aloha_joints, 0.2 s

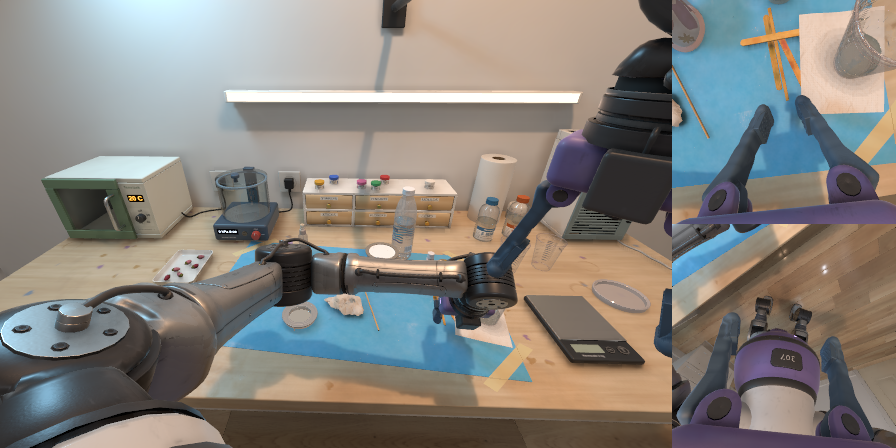R joints 116 1 -80 84 -64 102 -91, 370 67 353, 0 0 -100, 0 -100 0, 100. L joints 62 31 -69 92 36 -98 -88, 585 232 49, 38 33 -86, 65 -76 -1, 30. Torso joints 203. Camera 102 66 519, 60 64 -48, 73 -69 0
[1.075, 0.544, -1.209, 1.608, 0.625, -1.714, -1.534, 0.30, 2.027, 0.010, -1.395, 1.469, -1.125, 1.778, -1.596, 1.00, 0.203]

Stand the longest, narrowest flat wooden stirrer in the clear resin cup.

[1.078, 0.538, -1.151, 1.511, 0.764, -1.699, -1.629, 0.00, 2.027, 0.010, -1.395, 1.468, -1.125, 1.778, -1.596, 1.00, 0.203]
